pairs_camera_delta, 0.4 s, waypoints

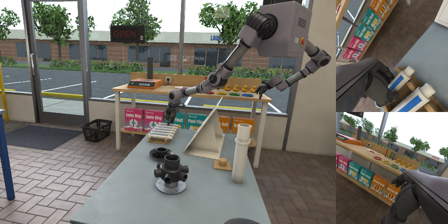R 789 -147 1860, -29 82 49, 10 -49 87, 96, tips 15 -12 123, 26 105 124, 5 106 125, -16 106 122, -40 102 103. L 5 90 1518, -38 92 -9, -17 -17 -97, 20, tips 15 -29 124, 22 -64 125, 5 -64 125, -11 -40 64, -27 -38 58. Base. Camera 497, 4 -97 -25

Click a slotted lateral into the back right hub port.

R: position x=+0 y=+0 z=+0 | L: position x=-7 y=-39 z=-36 rotation rx=-0.6 ry=-3.5 rz=-2.4 grip=-15 thumb thumb_x=+3 thumb_y=-31 thumb_z=-12 index index_x=-1 index_y=+13 index_z=-5 middle middle_x=+0 middle_y=+17 middle_z=-7 ring ring_x=+0 ring_y=+0 ring_z=-5 little little_x=+0 little_y=+0 little_z=-3 | base forward=+0 left=+0 turn_left=+0.0
